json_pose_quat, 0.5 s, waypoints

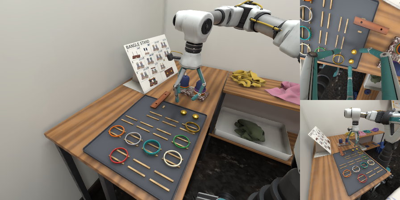R 430 -168 124, 4 -1 -100, -25 -97 0, 72, tips 0 -43 199, 37 21 199, -37 21 199. Camera 270 389 485, 42 -71 -56, -85 -52 1
{"arm": {"position": [0.430, -0.168, 0.124], "rotation": [0.000, 0.992, -0.124, 0.019], "gripper": 0.072, "thumb": [0.000, -0.043, 0.199], "index": [0.037, 0.021, 0.199], "middle": [-0.037, 0.021, 0.199]}}

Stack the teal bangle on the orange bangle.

{"arm": {"position": [0.449, 0.047, 0.100], "rotation": [-0.002, 0.987, -0.158, 0.004], "gripper": 0.073}}
